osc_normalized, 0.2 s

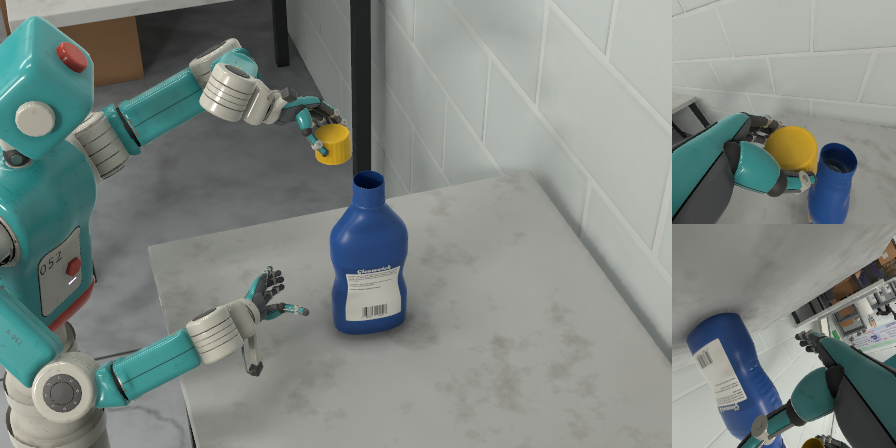R 415 125 861, 65 76 -5, -73 60 -33, 63, tips 10 -25 69, 14 87 70, 2 88 71, -8 88 68, -20 82 55. L 417 230 1066, 71 2 -71, 0 -100 -3, 44, tips 10 -4 82, 14 -58 83, 3 -58 83, -8 -55 80, -18 -54 72. Camera 1043 -864 1930, -39 68 -63, 88 48 -2

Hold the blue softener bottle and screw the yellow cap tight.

[-0.004, 0.133, -0.050, 0.195, 0.270, -0.132, -1.00, 0.000, 0.000, 0.000, 0.000, 0.000, 0.000, 0.000, 0.000, 0.000, 0.000, 0.000, 0.000, 0.000, 0.000, 0.000, 0.000, 0.000, 0.000, 0.000, 0.000, 0.000, 0.09, 0.000, 0.000, 0.000, 0.000, 0.000, 0.000, 0.000, 0.000, 0.000, 0.000, 0.000, 0.000, 0.000, 0.000, 0.000]
